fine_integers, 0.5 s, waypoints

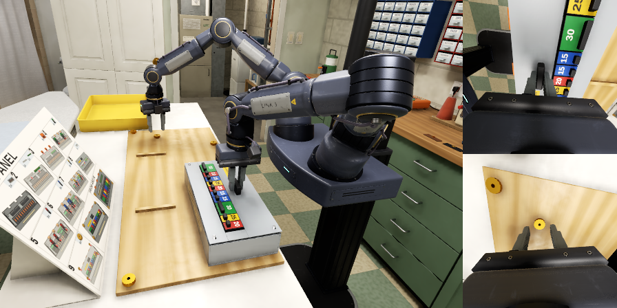R 581 -364 58, 0 0 -100, -96 -26 0, 42. L 391 174 96, 0 0 -100, 100 2 0, 14. Base. Camera 605 809 532, -26 -85 -45, -96 27 6
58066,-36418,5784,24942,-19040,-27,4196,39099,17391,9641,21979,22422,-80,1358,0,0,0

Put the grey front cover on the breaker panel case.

58052,-36411,5794,24943,-19040,-32,4196,39179,17432,8962,21984,22427,-90,2558,-3,0,-2
